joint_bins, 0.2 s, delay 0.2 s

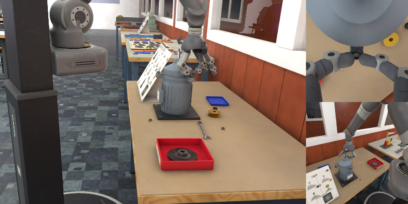R joints -6 32 -20 110 4 48 -35, 566 -87 210, 0 0 -100, 100 0 0, 7, tips 0 -16 158, 30 116 164, 0 13 160, -30 113 166. Torso joints 762. Base. Camera -317 -1035 488, 55 77 -31, 82 -57 4

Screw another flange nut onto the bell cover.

136 127 138 128 121 127 104 5 128 124 130 128 133 125 128 134 131 128 132 126 128 128 128 128
